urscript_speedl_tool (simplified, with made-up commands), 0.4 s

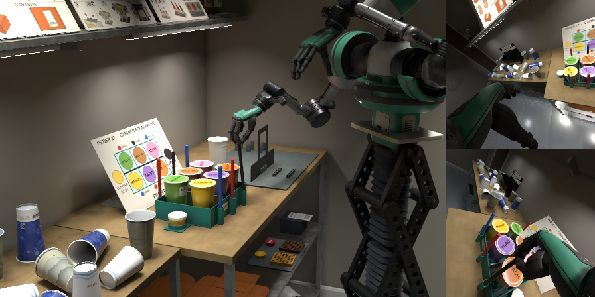R 61 511 1986, -18 98 -9, -89 -20 -42, 3, tips 16 44 121, 24 62 126, 6 63 126, -10 40 66, -21 39 59. L 256 224 1650, 0 100 0, 94 0 35, 96, tips 15 12 123, 21 -106 124, 4 -106 125, -13 -107 122, -28 -104 102. Base. Camera 754, 0 26 97, 100 1 0

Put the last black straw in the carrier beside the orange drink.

right: speedl(in_tool([0.009, -0.047, 0.089, -0.17, -0.04, -0.01]), a=5)
right: rq_move(255)
right: set_thumb([0.000, 0.000, 0.000])
right: set_index([0.000, 0.000, 0.000])
right: set_middle([0.000, 0.000, 0.000])
right: set_ring([0.000, 0.000, 0.000])
right: set_little([0.000, 0.000, 0.000])
left: speedl(in_tool([0.000, 0.000, 0.000, 0.00, 0.00, 0.00]), a=5)
left: rq_move(0)
left: set_thumb([0.000, 0.000, 0.000])
left: set_index([0.000, 0.000, 0.000])
left: set_middle([0.000, 0.000, 0.000])
left: set_ring([0.000, 0.000, 0.000])
left: set_little([0.000, 0.000, 0.000])
set_base([0.000, 0.000, 0.000])
